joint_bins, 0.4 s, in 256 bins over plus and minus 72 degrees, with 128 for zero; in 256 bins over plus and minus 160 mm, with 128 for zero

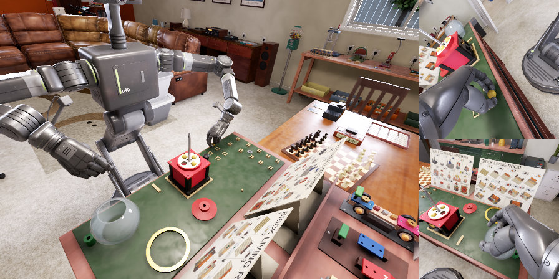R joints 120 89 -117 119 -77 44 -149, 413 -291 242, -4 54 -84, 100 8 0, 23, tips 15 20 124, 15 73 126, 7 43 74, -10 40 66, -21 40 59. L joints 81 63 -104 101 118 -49 -72, 390 235 39, 0 0 -100, 2 100 0, 16, tips 16 -30 124, 24 -60 125, 7 -61 126, -10 -41 60, -21 -40 54. Torso joints 307. Base. Camera 918 -409 680, -53 61 -59, 72 69 7

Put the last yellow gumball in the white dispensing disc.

128 128 128 128 128 128 128 62 128 128 128 128 128 128 128 128 128 128 128 128 128 128 128 136 117 130 122 132 118 132 3 128 128 128 128 128 128 128 128 128 127 127 127 128 128 127 128 128 128 128
